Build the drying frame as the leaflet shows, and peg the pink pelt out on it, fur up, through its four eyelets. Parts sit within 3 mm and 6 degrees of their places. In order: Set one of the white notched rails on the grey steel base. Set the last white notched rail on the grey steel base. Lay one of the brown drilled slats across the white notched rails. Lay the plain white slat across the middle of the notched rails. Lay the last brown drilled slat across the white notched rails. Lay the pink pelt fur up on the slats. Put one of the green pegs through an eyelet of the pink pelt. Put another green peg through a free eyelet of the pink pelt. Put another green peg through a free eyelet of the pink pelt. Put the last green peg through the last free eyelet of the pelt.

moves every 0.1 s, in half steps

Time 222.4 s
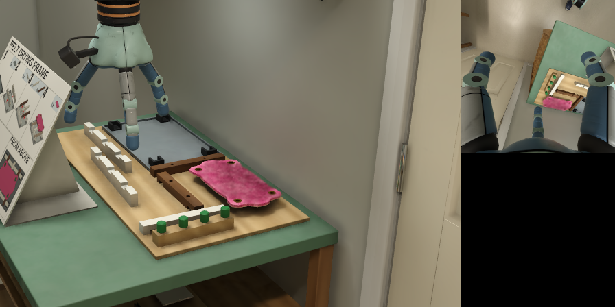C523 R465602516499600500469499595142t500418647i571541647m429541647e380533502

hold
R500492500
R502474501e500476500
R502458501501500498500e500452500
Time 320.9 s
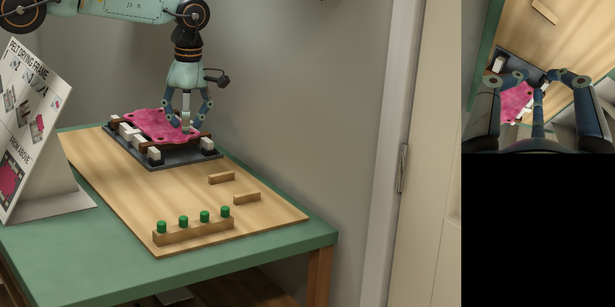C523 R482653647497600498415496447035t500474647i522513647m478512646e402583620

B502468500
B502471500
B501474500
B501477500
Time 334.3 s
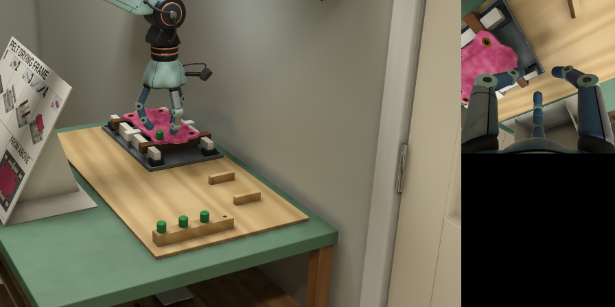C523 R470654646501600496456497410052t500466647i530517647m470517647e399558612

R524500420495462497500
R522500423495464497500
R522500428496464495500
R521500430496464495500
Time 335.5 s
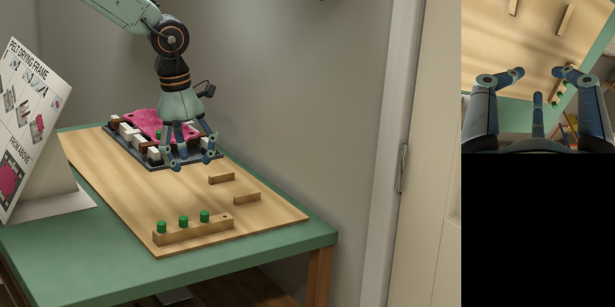C523 R486654599516599497536491407052t500466647i530517647m470517647e401549589

R524500425499466494500
R524500417499464494500
R524502417499464494500
R523518422501468496500
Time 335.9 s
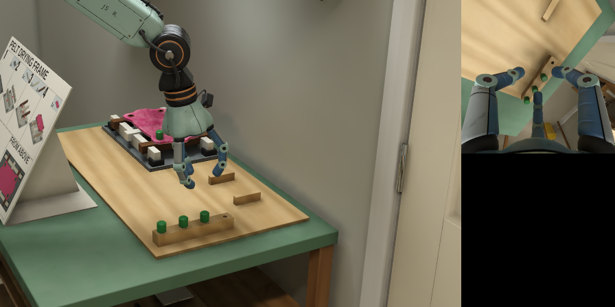C523 R492654582521598502559490420052t500466647i530517647m470517647e403549579

R519536431501472496500
R512542460501480496500
R506536484499488497500
R499522497
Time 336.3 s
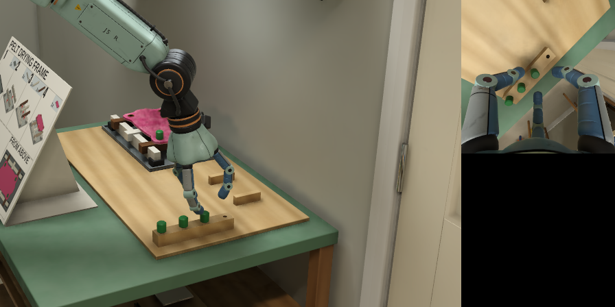C523 R494663575522597506569489429052t500466647i530517647m470517647e406554573

R500508500500498500500
R500500500
hold
hold
hold
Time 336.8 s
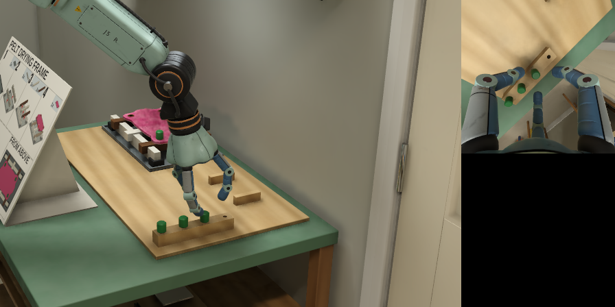C523 R494663575522597506569489429052t500466647i530517647m470517647e407555573

R500510500t500506500i495498500m505497500
R501520498
R501526498t500506500i495498500m505497500
R501526498t500506500i495497500m505497500
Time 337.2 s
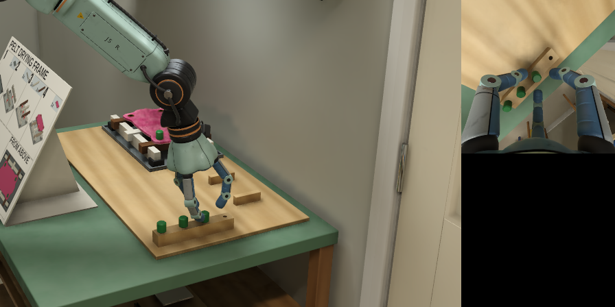C523 R494667574522597506569489429041t500473647i525515647m475514647e408557573

R500526500t500504500i496497500m505498500
R500520500t500503499i496498499m504498499
R500510500t500507498i492495497m509495497
Rt500501500i499499500m501500500
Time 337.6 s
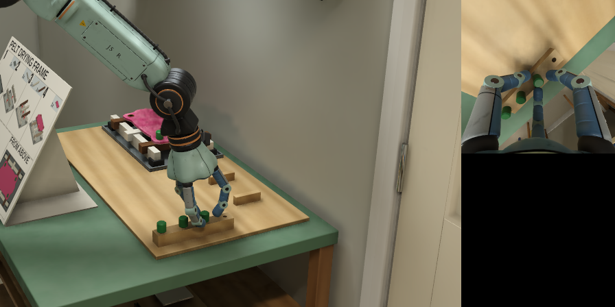C523 R494671574522597506569489429026t500479646i519511645m482510645e409559573

Rt500499501
hold
Rt500504500i497498500m503498500
Ri496498500m504497500
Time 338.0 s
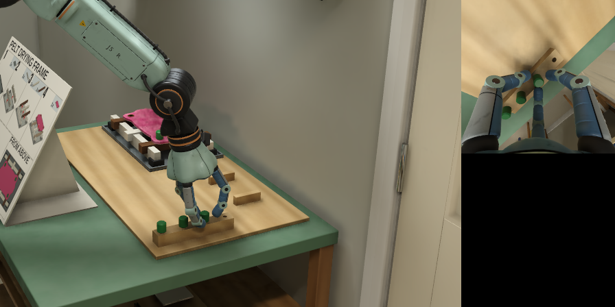C523 R494671574522597506569489429027t500479647i519511646m481511647e409559573

Rt500506500m504497500
Rt500505500i496498500m504497500
Rt500505500i496498500m505497499
Rt500505500i496498500m505496499
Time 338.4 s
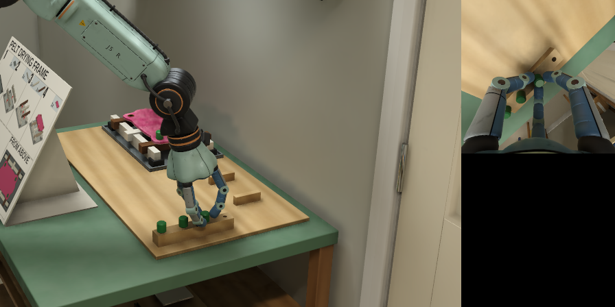C523 R494670574522597506569489429018t500485647i515509647m484510647e409559573

Rt500500499i498499500m505496499
Rt500499500i501500500m505496500
R500498500t500503499i498498499m501499499
R500484500t500507498i493496497m504497497
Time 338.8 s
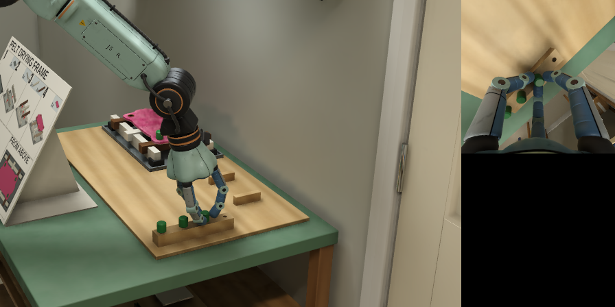C523 R494670574522597506569489429015t500485647i515508647m487507647e409559573

R500466500t500509497i490495496m506496496
R501444503m507496496
R499430509i492495496
R493428529
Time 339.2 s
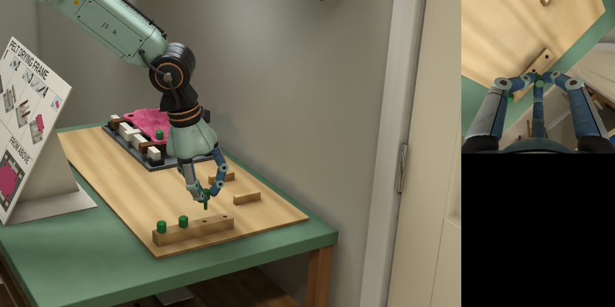C523 R494657576522597506569489429013t500487647i513508647m487508646e405553574

R488438550i493494496
R484460574
R479480592
R478492598
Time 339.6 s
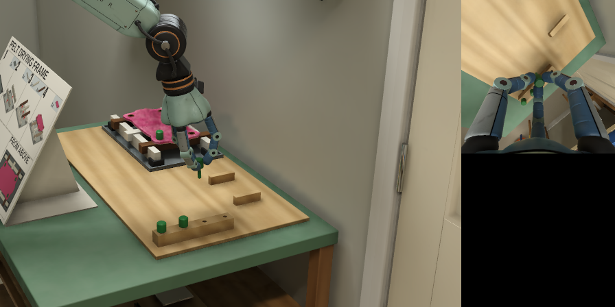C523 R489650593522597506569488429013t500487647i514508647m488508646e400546581

R478498601
R478500601
R477500600
R477500600
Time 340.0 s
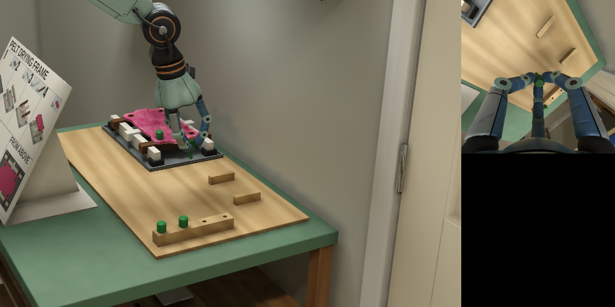C523 R484649615522597505569488429013t500487647i514508647m488508646e397545591

R477500600
R478500601
R478500601
R478500601
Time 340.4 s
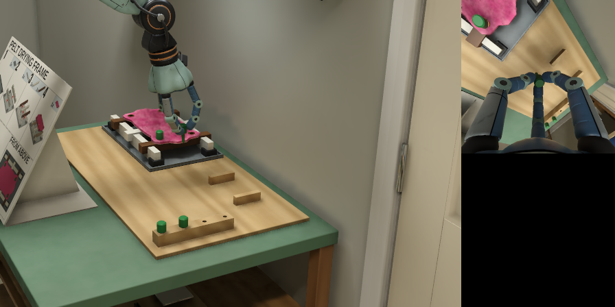C523 R479649637522597505569488429013t500487647i514508647m488508646e395547602

R477500600503500499500
R477500600
R478500601
R478500601
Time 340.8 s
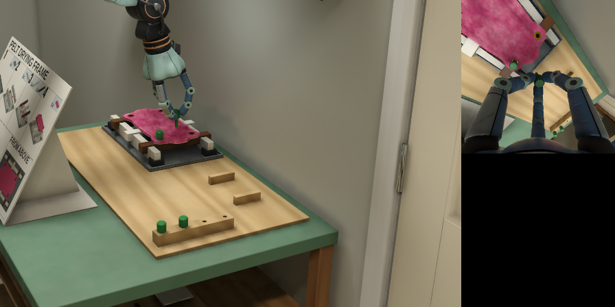C523 R473649659522597506569489429013t500487647i514508647m488508646e393550612

R477502603
R477500600
R477500603
R478500601
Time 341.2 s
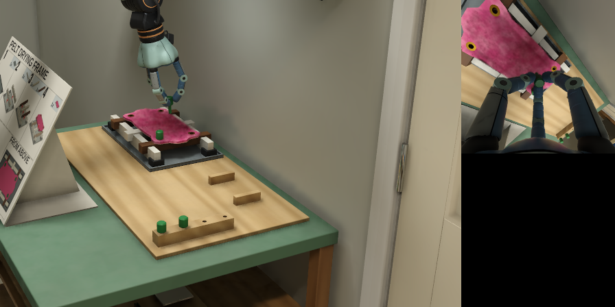C523 R468649681522597506569489429013t500487647i514508647m488508646e391558623

R478500601
R477500600
R477504600
R481516586i491495495
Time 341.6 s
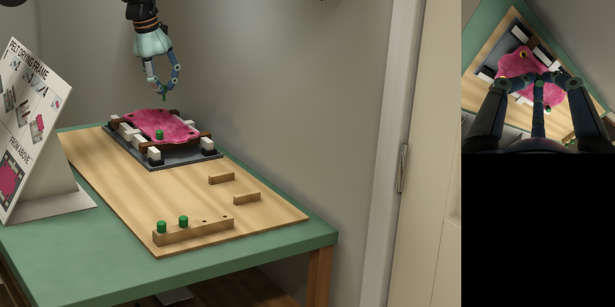C523 R462650703522597506569489429013t500487647i514508647m488507646e390573635

R487528570t500508496i490494495m508495496
R492536540t500509495i489493494m509494495
R498534513
R501520503
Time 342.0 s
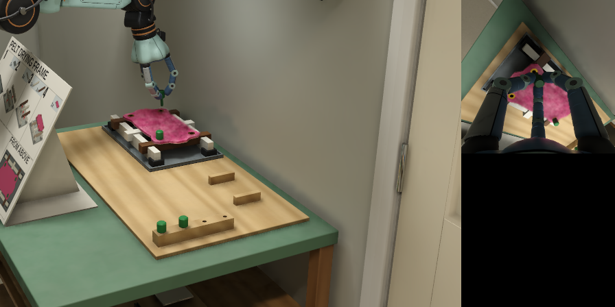C523 R461657710522597506569489429013t500487646i513508646m488507646e390588641

hold
hold
hold
hold
R500500500500502500500
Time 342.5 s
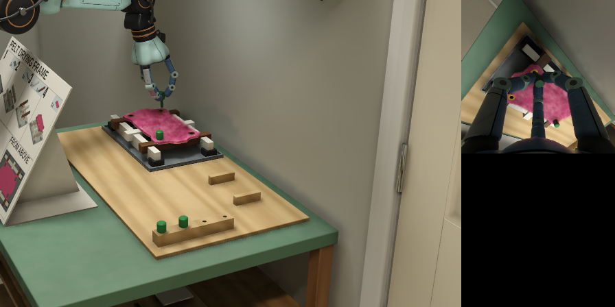C523 R461657710522597506569489429013t500487646i513508646m488507646e390588641

hold
hold
hold
R499504497501500503500
R497508498503502507500
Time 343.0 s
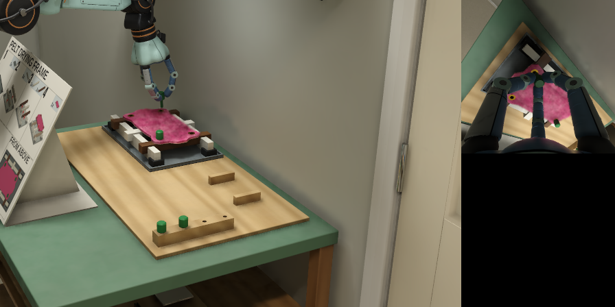C523 R461657710521598506569489428013t500487646i513508646m488507646e390589641

R497510498
R501510498
R500510500
R500510500
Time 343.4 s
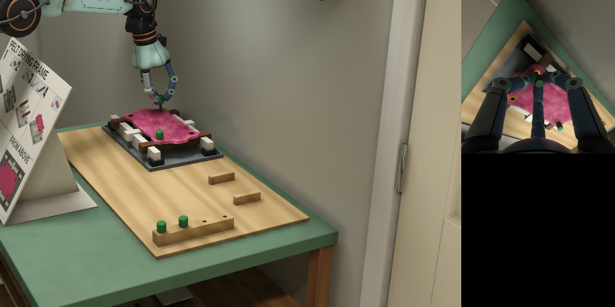C523 R460660710519598507568492428013t500487646i513508646m488507646e390590641

R500510500
R500510500
R500506500
hold
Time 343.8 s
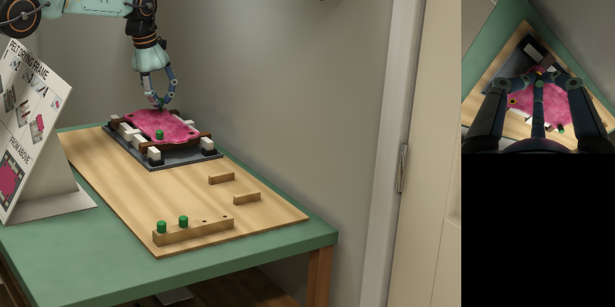C523 R460661710519598507568492428013t500487646i513508646m488507646e390590641

Rt500506497i493494495m506497497
hold
Ri493494496
hold
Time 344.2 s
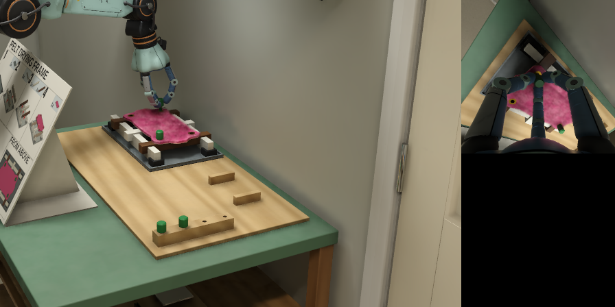C523 R460662710519598507568492428013t500486646i514508646m488507646e390590641

R500502500
R500504500
R500508500
R500510500
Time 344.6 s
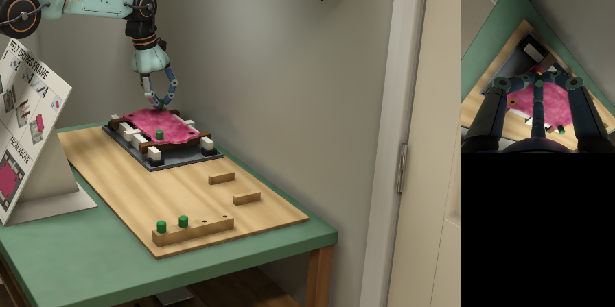C523 R460662710519598507568492428013t500486646i514508646m488507646e390591641

R500510500
R500510500
R500510500
R500506500
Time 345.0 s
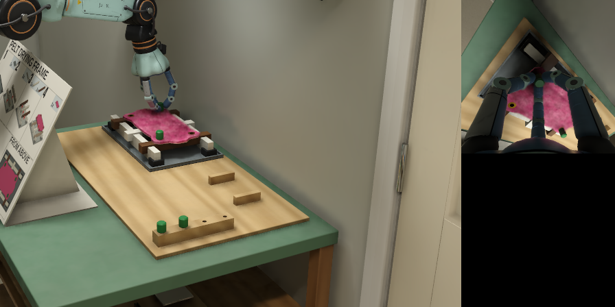C523 R460665710519598507568492428013t500486646i514508646m488508646e391591641

hold
Ri491495495m506496497
hold
hold
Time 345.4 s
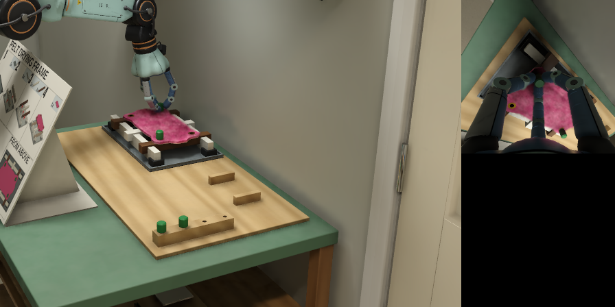C523 R460665710519598507568492428013t500487646i514508646m488507646e391591641

Rt500503499i495497498m503498499
Rt500499500i500500501m501500500
Rt500498500i502501500m498501500
Rt500496500i504502500m496502500
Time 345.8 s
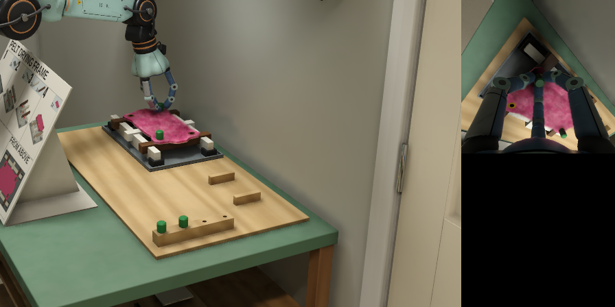C523 R460665710519598507568492428015t500485646i515509647m487508646e391591641

Rt500488500i509505499m490505500
Rt500487500m489506500
Ri505503500m488506501
Rt500498500m490505501
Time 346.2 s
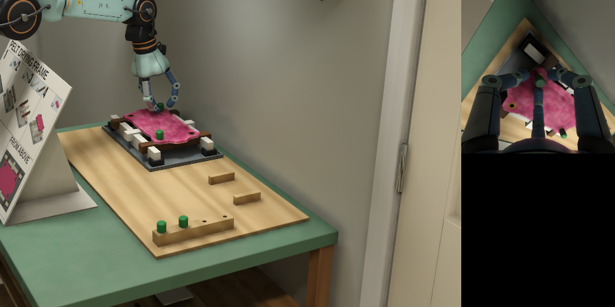C523 R460665710519598507568492428035t500473646i523513646m480512645e391591641

R502498501m492504501
R502492501m493503501
R500482500i499500500m495502501
R498466499m502499501
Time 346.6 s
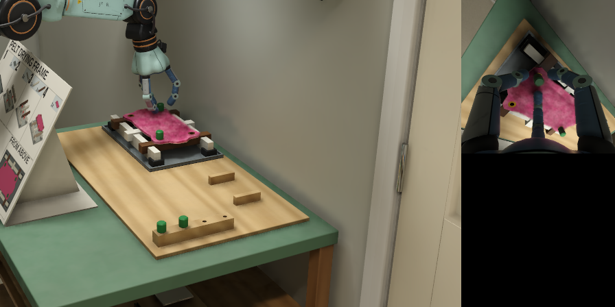C523 R460663710519598507568492428041t500474646i523513646m472516646e391591641

R503458485m505497500
R507456461499500502500m506497500
R511464433
R514482411499500504500
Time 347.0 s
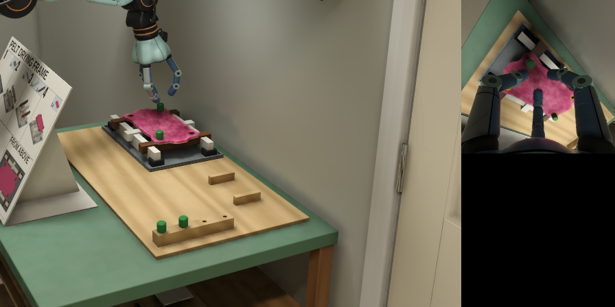C523 R462654702519598507568492428036t500474646i522513646m477513646e391576636

R515494397
R515500395498500503500
R515500395497498505500
R517500396
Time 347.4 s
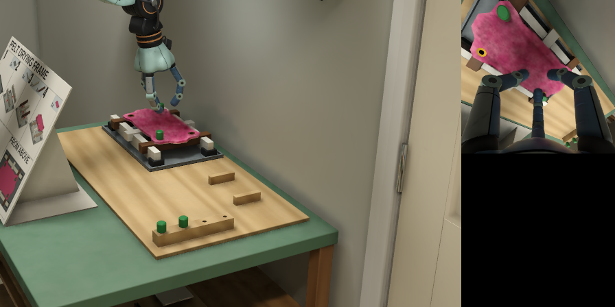C523 R465654679516599506569493428036t500474646i522513646m477513646e392561624

R518500394497500505500
R517500396497500505500
R517500396498500506500
R517500396498500506500
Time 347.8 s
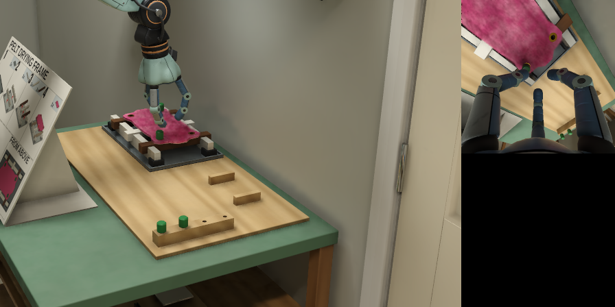C523 R469654656513599505570495428036t500474646i522513646m478513646e395553613

R517500396497500505500
R517500396497500505500
R517498396497500505500
R515500395497500505500
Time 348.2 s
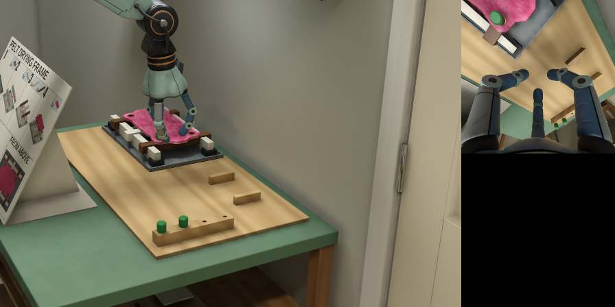C523 R473653633509600503570496429036t500474646i522513646m478513646e397549602

R516500397497500505500
R517500396497500505500
R517500396498500503500
R517500396498500503500
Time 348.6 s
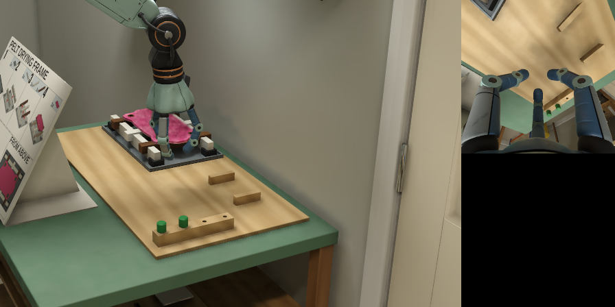C523 R477653610506600502570498429036t500474646i522513646m478513646e400548591

R517500398497500505500
R517500396497500505500
R515500395498500503500
R517500396498500503500
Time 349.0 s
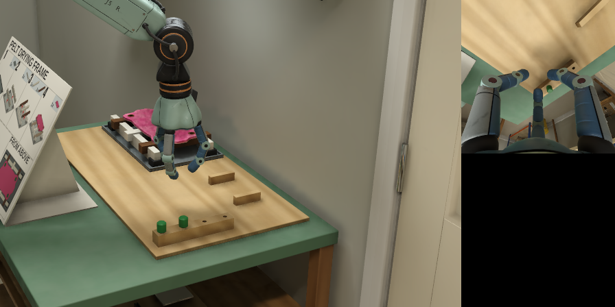C523 R481653587503600501570499429036t500474646i522513646m478513646e403550581

R516512405498500503500
R514528418498498503500
R509540443
R504542472499500502500
